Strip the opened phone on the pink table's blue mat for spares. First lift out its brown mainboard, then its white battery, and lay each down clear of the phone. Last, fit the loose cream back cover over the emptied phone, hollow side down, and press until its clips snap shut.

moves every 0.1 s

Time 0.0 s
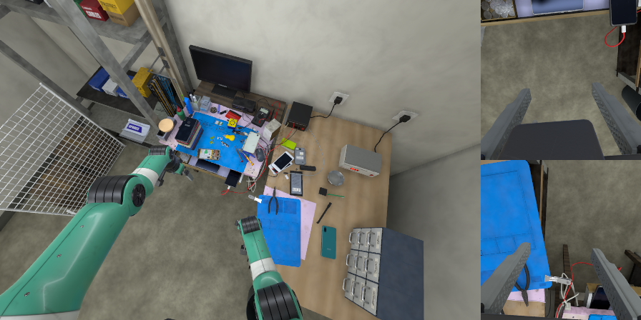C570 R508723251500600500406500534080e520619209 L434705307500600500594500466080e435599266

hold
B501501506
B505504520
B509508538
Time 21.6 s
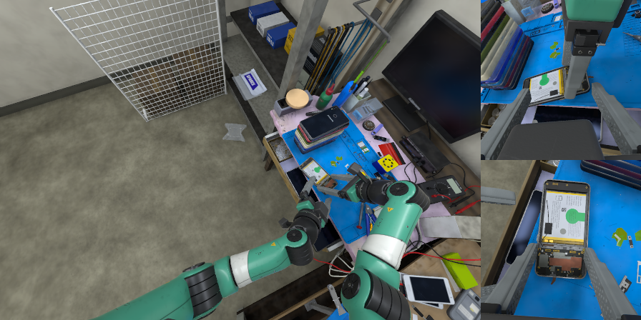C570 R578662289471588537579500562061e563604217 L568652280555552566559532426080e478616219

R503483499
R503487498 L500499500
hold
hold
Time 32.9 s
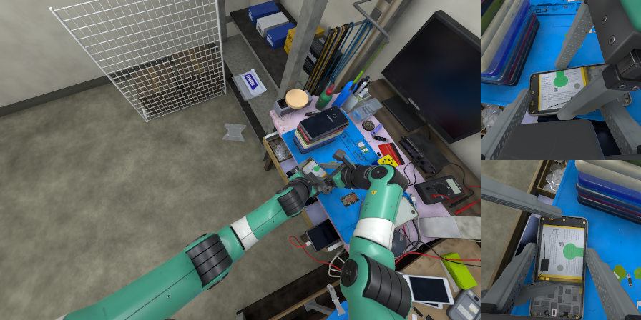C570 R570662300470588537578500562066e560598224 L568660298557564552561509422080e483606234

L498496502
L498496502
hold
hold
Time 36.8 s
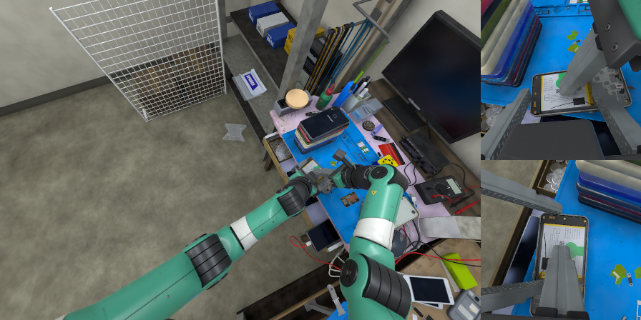C570 R570662299471588537578500562000e560598224 L568659299556564552562510422080e483607234

R499497502 L502502497498500498500
L503502497
R500498501500500500540
R500499500500500500540
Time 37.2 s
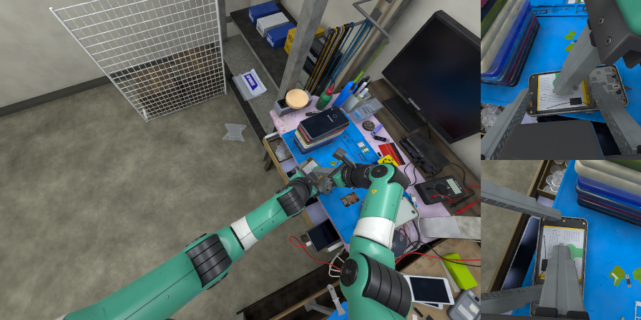C570 R570662300471588537578500562003e560598225 L568660298557564551562507422080e483606234

R500500500500500500540
R500500500500500500540
R500500500500500500540
R500500500500500500527
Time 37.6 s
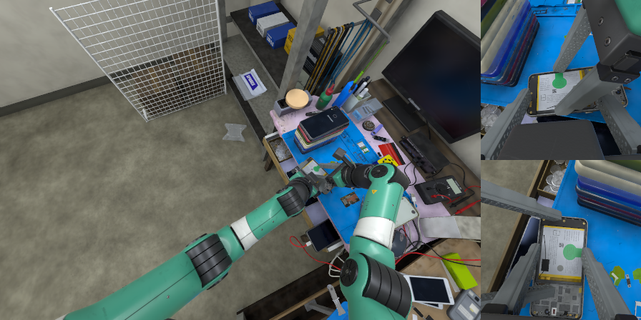C570 R570661300471588537578500562061e560598225 L568660298557564551562507422080e483606234

hold
hold
R500500500
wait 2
R500501500 L499502500
R500503500 L499504500
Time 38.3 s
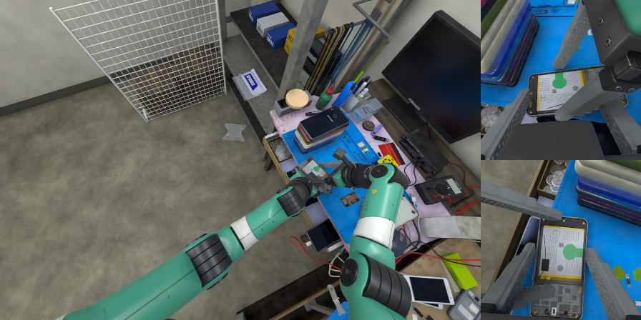C570 R570662300471588537578500562066e560598225 L568660298557564551562507422080e483606234

R500505500 L499506501
L500505501
R500503500 L500504501
L500504500
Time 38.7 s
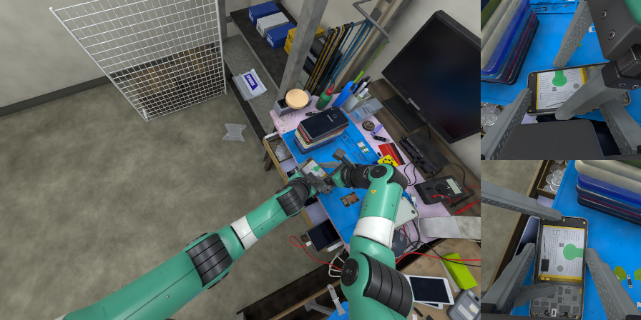C570 R570662300471588537578500562066e560597225 L568662298557564551562507422080e483606234

hold
hold
hold
L498501500499501500500
L498501501
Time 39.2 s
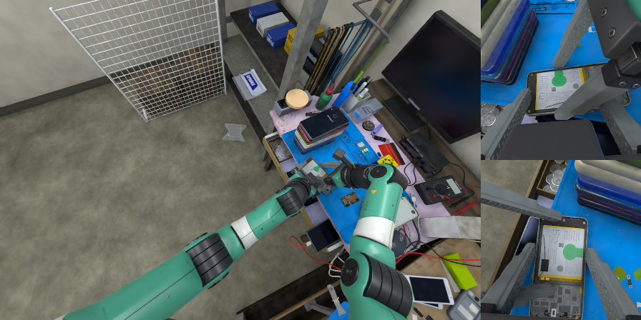C570 R570662300471588537578500562066e560597225 L568662298558564551562507422080e483606234

L497501502
L498501502
L498500502
hold
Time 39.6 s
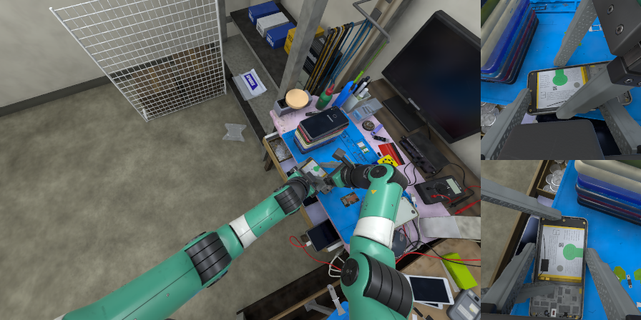C570 R570662300470588537578500562066e560597225 L568662298558564550561506421080e483606235

hold
L499498502
L499497502
L499495502
L498495502
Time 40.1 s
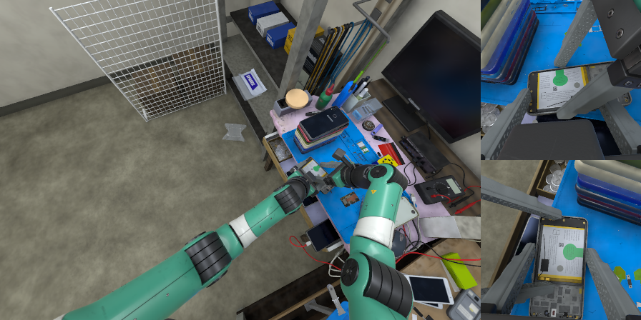C570 R570662300470588537578500562066e560597225 L568661298558564550561506421080e483606235

L498495502
L498496501
L498496501
hold
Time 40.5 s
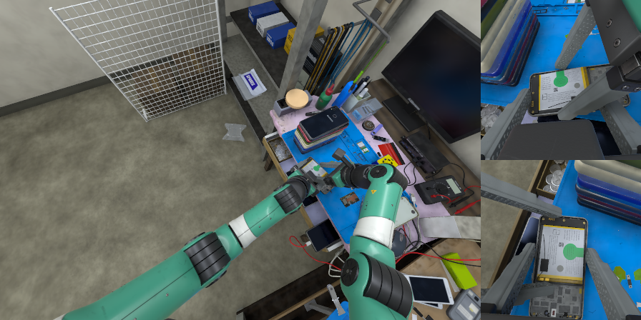C570 R570662300470588537578500562066e560597225 L568660299558564550561506421080e482607235

hold
L499500501
hold
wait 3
R500502499500500499494
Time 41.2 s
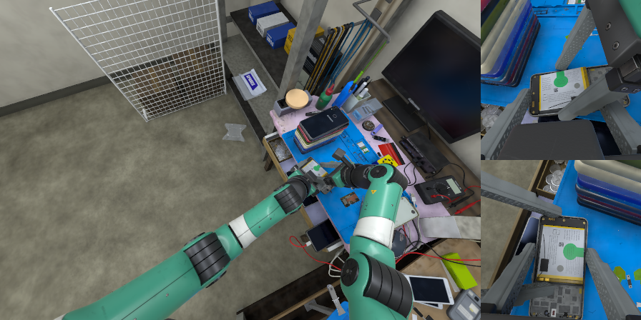C570 R570662300470588537578500562066e560597225 L568659299558564550561506421080e482607234

hold
hold
hold
R500502500500500500494
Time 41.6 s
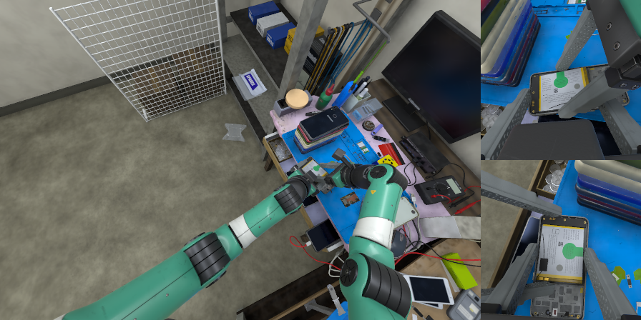C570 R570662300471588537578500562059e560598225 L568659299558564550561506421080e482607234

hold
hold
R500502499500500500494
hold
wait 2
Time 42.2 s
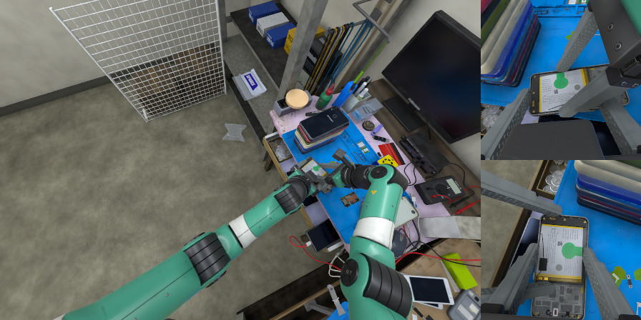C570 R570662300470588538579500562058e560598224 L568659299558564550561506421080e482607234

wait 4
L500501499
hold
hold
L501500497
L501499495501500500500
L492495487503500498500
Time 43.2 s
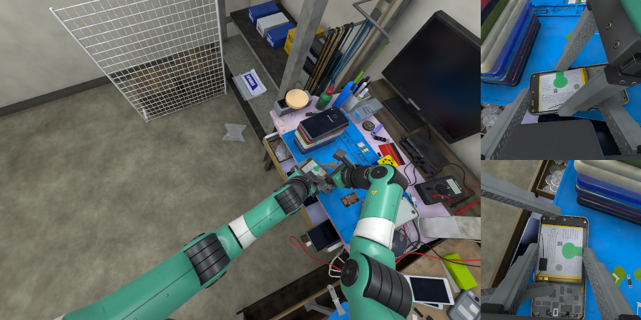C570 R570662300470588538579500562058e560598224 L568659298558564550561506421080e482607234

L481490479506500495500
R500500499 L469486471509501492500
R500497498 L463483466511501491500
R501491497 L468485471510501492500
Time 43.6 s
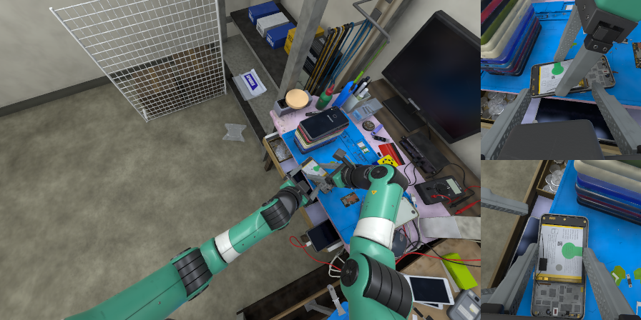C570 R570662300470588537579500562058e560598224 L560656290562556554561508421080e470619224

R502484497 L479489482
R503483498
R503488499
L501499500500500499500
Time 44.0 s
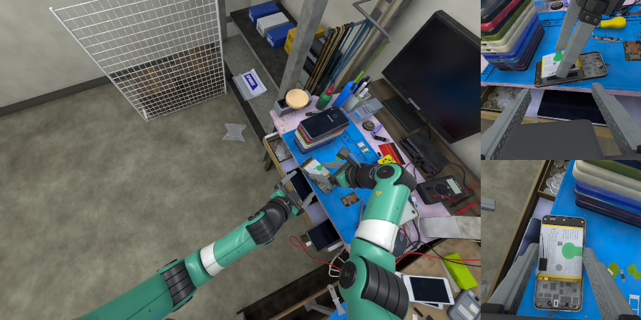C570 R570658299471588538579500562058e560599223 L555653286565550557561510422080e462624219

hold
L500501500
hold
hold
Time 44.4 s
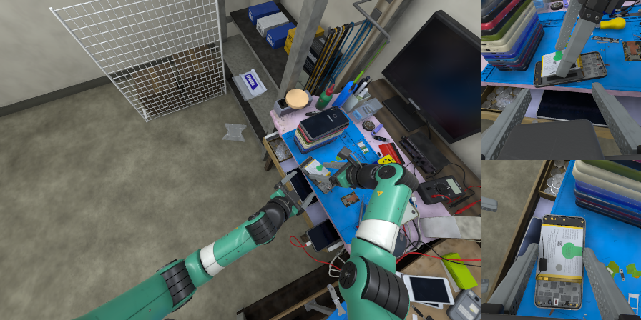C570 R570657299471588537578500562058e560599223 L555653286565550557561510422080e462624219

hold
hold
hold
L500499501
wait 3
R501500497500501500500
R508500482501504500500
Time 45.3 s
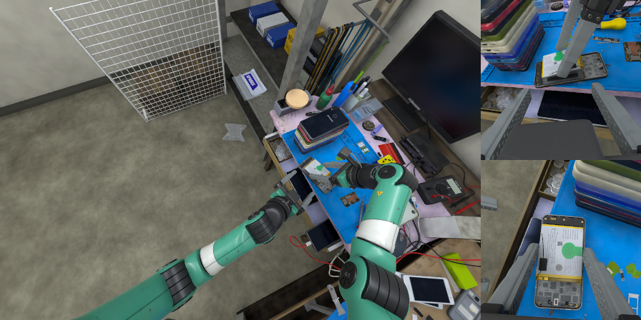C570 R570657299471588538579500562058e560600223 L555653286565550557561510422080e462624219

R516501463502507501500
R522502447503509502500
R524502440504510503500
R524502440504510503500
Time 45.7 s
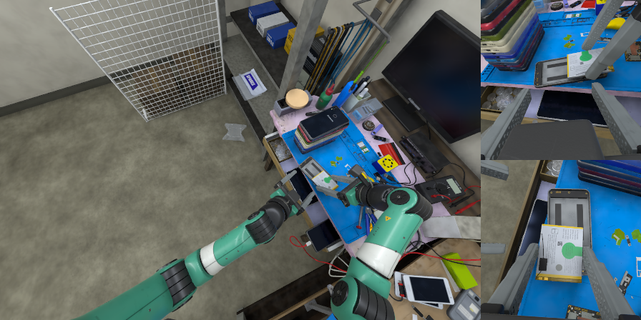C570 R576658285473586543584499555058e559612210 L555653286565550557561510421080e462624220

R524501440504511503500
R525502440503511503500
R524503443503510503500
R517510458502507502500
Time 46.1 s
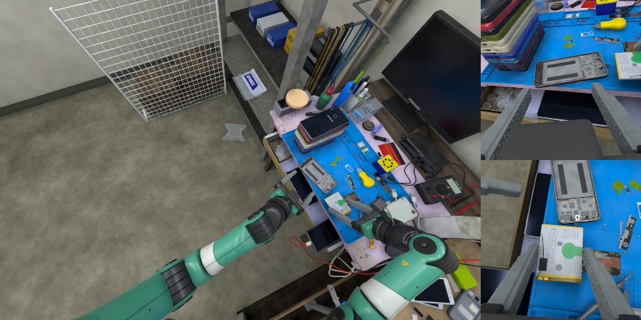C570 R584658266476583550590499544058e557620195 L555653286565550557561510421080e462624220

R509516477
R503516492
R501512499
R501507500
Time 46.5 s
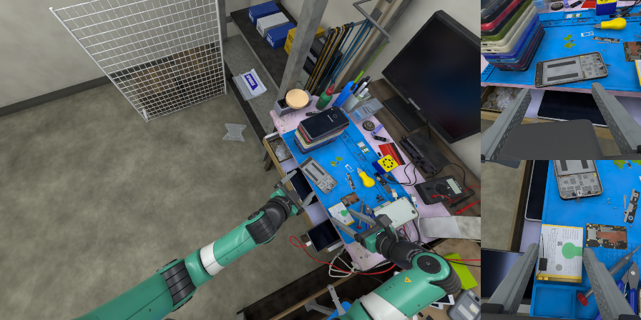C570 R587662260477583551591500541058e556623191 L555653286565550557561510422080e462624219

R500505500
R500503500
hold
hold
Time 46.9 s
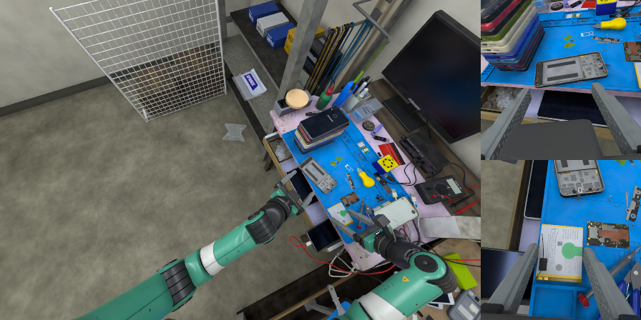C570 R587664260477583551591500541058e556623191 L555653286565550557561510422080e462624219

R500500500500500500510
R500500500500500500509
hold
hold
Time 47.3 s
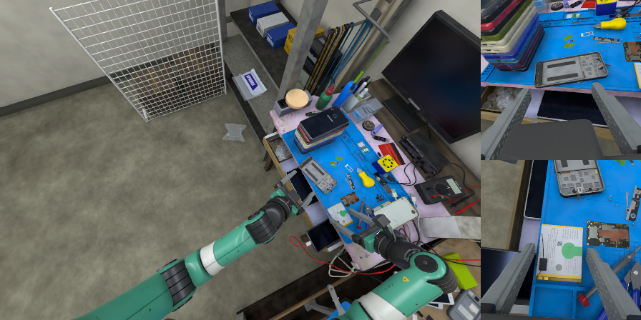C570 R587664260477583551591500541067e556623191 L555653286565550557561510422080e462624219

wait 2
R500489500 L497495500500500498500
R500478500500500500513 L493489500501499496500
R500468503501500500500 L487482502501498493500
R498464506502498501500 L481477506502496492500
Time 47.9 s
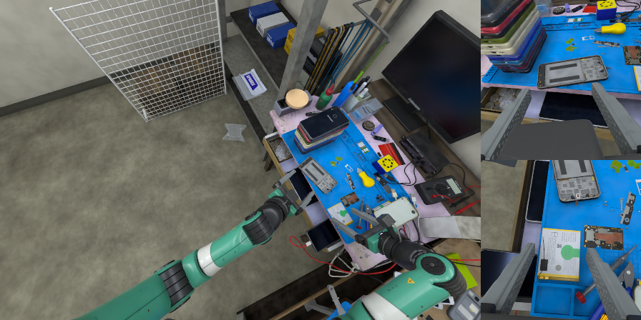C570 R587658260477583551591500541068e557622191 L553650286566547558562508422080e460625218

R494460514504494502500 L473473513503494491500
R488454522506490502500 L466470520503492491500
R478450533510483503500 L456468528504488491500
R468447542514477504500 L447467535504485492500
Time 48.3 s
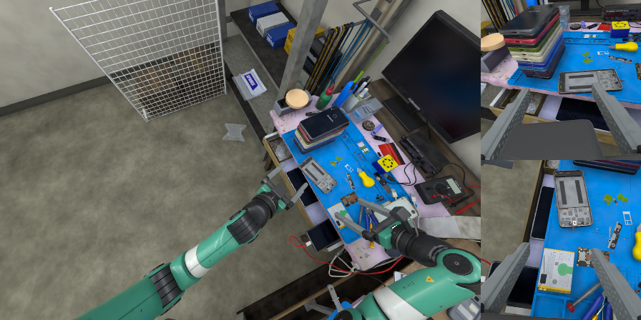C570 R584644266471579554587498549080e561618196 L543641291566539564569503427080e454627216

R457447550519472506500 L438467541505482493500
R451446555523470508500 L431468544505479493500
R448449553524471509500 L426470545506478494500
R452455546523474510500 L424473542505477495500
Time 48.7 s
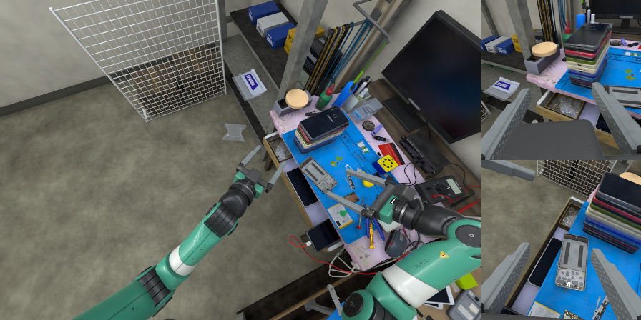C570 R569627283448564557568490573080e565611207 L522630305554530579582501443080e448629215

R466469531517483507500 L427476538505478496500
R482483516 L434480531504480497500
L455486520503485498500
L475493510
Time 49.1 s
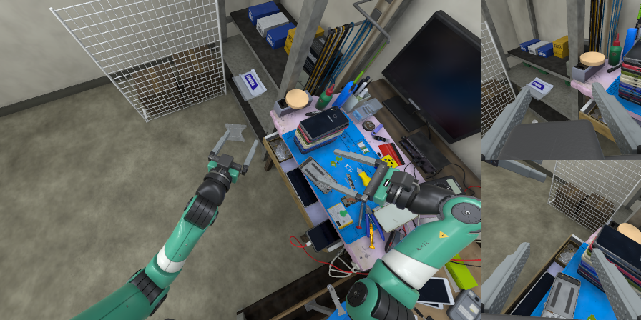C570 R560619291436552556557483580080e565607212 L501623316536525590593499463080e444629214

R500500500500500501500
hold
hold
hold
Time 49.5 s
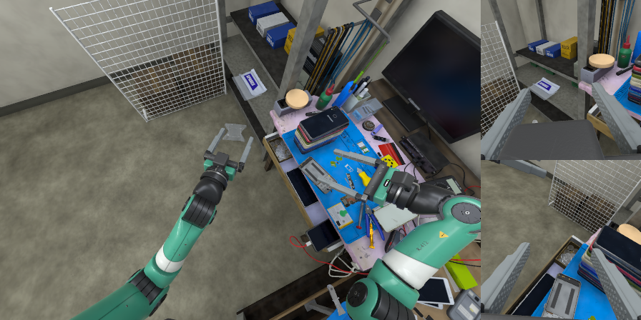C570 R560619291436552556557483580080e566607212 L499623317533524591594499466080e444629214

B500500496
B499499486
B498498470
B497496454
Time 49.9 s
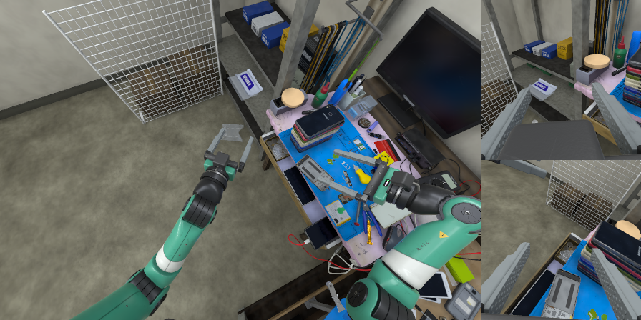C570 R560619291436551557557483580080e566607212 L499623317533524591594500466080e444629214

B496495440
B496495430
B495495424
B495494422
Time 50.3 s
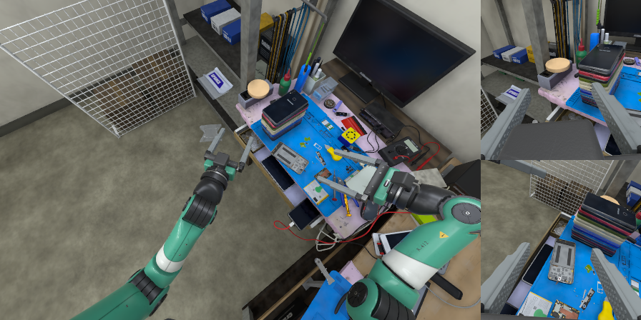C570 R561619291436551557557483580080e565607212 L499623317533524591594500466080e444629214

B496494424
B496494430
B497495439
B497496452
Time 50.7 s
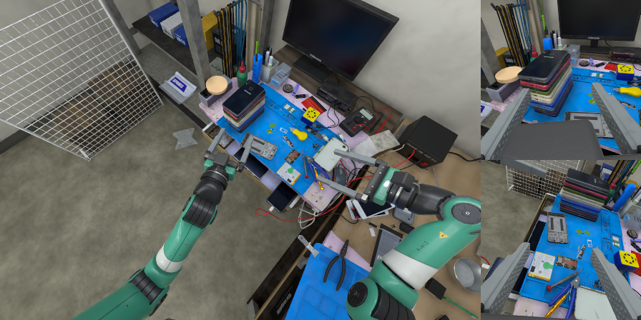C570 R561619291436551557557483580080e565607212 L499623317533524591594500466080e444629214

B498498467
B499499483
B500499489
B500498482
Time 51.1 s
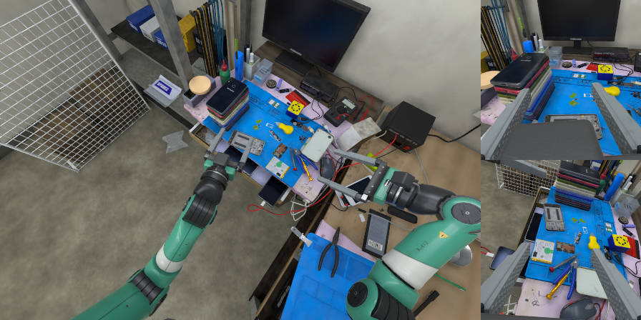C570 R560619291436551557557483580080e566607212 L499623317533524591594500466080e444629214

B500497466
B499495450
B499494437
B499493428
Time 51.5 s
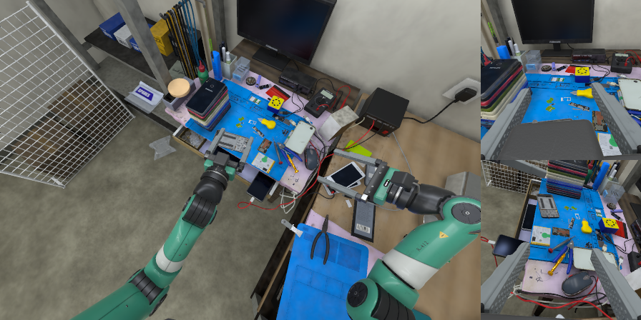C570 R560619291436551557557483580080e566607212 L499623317533524591594500466080e444629214

B499493423
B499492422
B499492425
B499493432
